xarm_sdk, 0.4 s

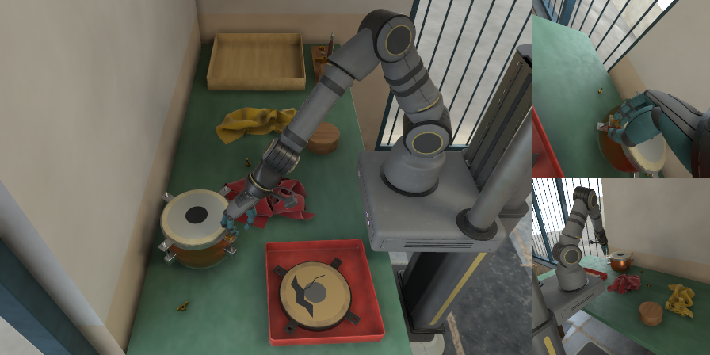R 491 167 178, -1 -1 -100, 92 38 -1, 16, tips 13 25 104, 18 54 106, 3 54 105. Base. Camera 420 726 945, 1 -69 -73, -100 -1 0
arm.set_servo_cartesian([490.5, 166.7, 178.1, -179.3, 0.5, 112.6])
arm.set_gripper_position(167)
arm.move_thumb(12.7, 25.2, 103.9)
arm.move_index(17.9, 53.7, 105.6)
arm.move_middle(3.3, 53.5, 104.9)
base.move(0.0, 0.0, 0.0)

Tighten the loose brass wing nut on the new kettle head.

arm.set_servo_cartesian([495.0, 165.6, 181.0, -179.7, -0.1, 153.2])
arm.move_index(17.9, 54.2, 105.7)
arm.move_middle(3.3, 53.6, 104.9)
base.move(0.1, 0.1, 0.0)
